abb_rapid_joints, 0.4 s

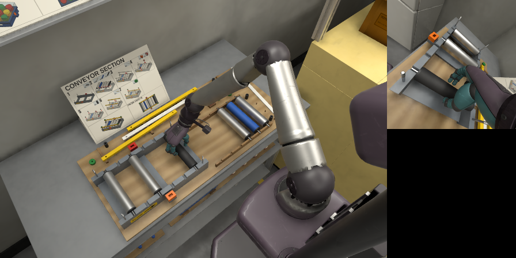R joints 23 67 34 90 1 32 -98, 524 107 88, 0 -9 -100, -1 100 -9, 41, tips 15 18 124, 23 74 126, 6 74 125, -10 41 63, -22 40 57. Torso joints 878. Base. Camera 8 420 1130, 44 -33 -83, -61 -79 -1
MoveAbsJ [22.8,66.7,34.1,90.3,1.4,31.5,-98.4], vmax, fine, tool0;
g_MoveTo 41.1;
Set_thumb [15.1,18.3,124.4];
Set_index [23.3,74.3,125.6];
Set_middle [6.0,74.4,125.2];
Set_ring [-10.1,41.3,63.1];
Set_little [-22.1,40.1,56.8];
Set_torso [878.0];
Set_base [0.0,0.0,0.0];

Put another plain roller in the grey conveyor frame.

MoveAbsJ [29.7,63.5,34.4,91.9,1.6,36.2,-102.8], vmax, fine, tool0;
g_MoveTo 42.4;
Set_thumb [15.0,17.9,124.4];
Set_index [23.3,74.7,125.6];
Set_middle [6.0,75.4,125.2];
Set_ring [-10.0,41.1,65.4];
Set_little [-21.0,39.8,58.9];
Set_base [-0.2,0.2,0.0];
